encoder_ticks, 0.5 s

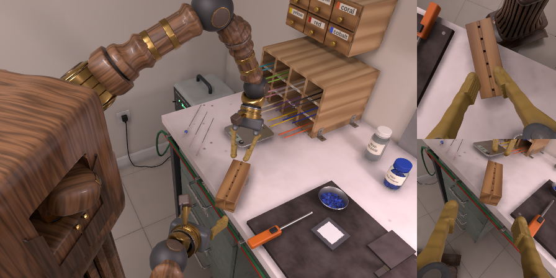R joints 83 7 63 108 2 20 80, 325 195 115, 8 87 -49, 100 -9 0, 85. L joints 128 32 -29 94 32 -55 17, 364 441 113, -4 -50 -86, -100 8 0, 22. Torso joints 484. Camera 459 -256 779, -21 73 -66, 96 28 1
2989,2129,2762,3279,2076,2281,2954,85,3505,2408,1721,3120,2414,1418,2247,22,484

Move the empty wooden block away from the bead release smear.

2990,2130,2762,3280,2076,2281,2954,85,3433,2425,1778,3119,2439,1481,2225,74,483
